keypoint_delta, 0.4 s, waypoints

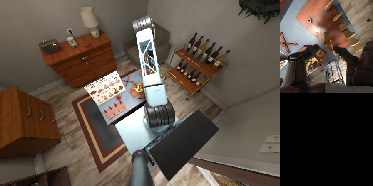R 139 922 894, 4 100 -1, 99 -4 -15, 43, tips 0 -34 176, 30 122 159, 0 32 178, -30 124 157. Camera 1150, 0 87 49, 100 0 0

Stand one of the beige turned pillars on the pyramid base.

R500506499505501500496501502t500501500i500503498m500498500r500500500
